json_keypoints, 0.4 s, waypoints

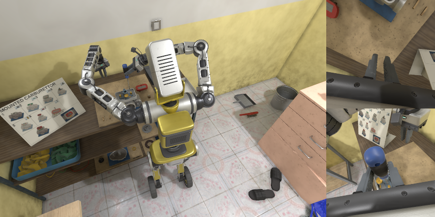R 390 185 354, 11 82 -55, 99 -14 -1, 33. L 536 351 246, 0 0 -100, -42 91 0, 16. Base. Camera -554 189 1057, 63 -16 -76, -27 -96 -1
{"right": {"points": [376.3, 86.1, 420.9, 363.7, 188.7, 354.6, 415.7, 181.3, 354.1]}, "left": {"points": [536.4, 350.3, 365.6, 528.5, 367.0, 245.7, 543.5, 334.5, 245.5]}, "base": [0.0, 0.0, 0.000]}

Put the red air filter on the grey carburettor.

{"right": {"points": [374.4, 79.0, 422.5, 366.7, 181.1, 356.4, 408.9, 175.1, 355.9]}, "left": {"points": [537.4, 342.2, 362.5, 520.4, 376.7, 242.7, 553.4, 308.5, 242.3]}}
